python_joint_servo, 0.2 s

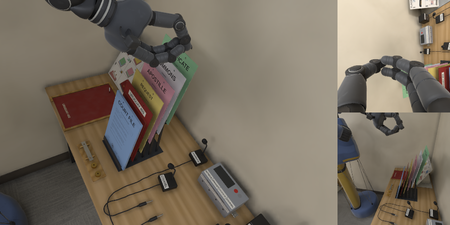R joints 54 134 -41 132 -66 -24 -21, 374 -861 694, 46 -73 -51, -27 43 -86, 0, tips 0 -29 177, 15 -19 159, -15 -19 159. Torso joints 852. Base. Camera -108 -941 1014, 68 8 -73, 30 -94 18
arm.servo_j([0.937, 2.343, -0.717, 2.311, -1.152, -0.422, -0.372])
arm.gripper.move(0.000)
arm.move_thumb(0.000, -0.029, 0.177)
arm.move_index(0.015, -0.019, 0.159)
arm.move_middle(-0.015, -0.019, 0.159)
torso.move(0.852)
base.move(0.000, 0.000, 0.000)

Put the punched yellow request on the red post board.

arm.servo_j([0.939, 2.343, -0.719, 2.311, -1.150, -0.423, -0.375])
arm.move_thumb(0.000, -0.026, 0.175)
arm.move_index(0.015, -0.022, 0.154)
arm.move_middle(-0.015, -0.022, 0.154)
base.move(-0.053, 0.018, 0.103)
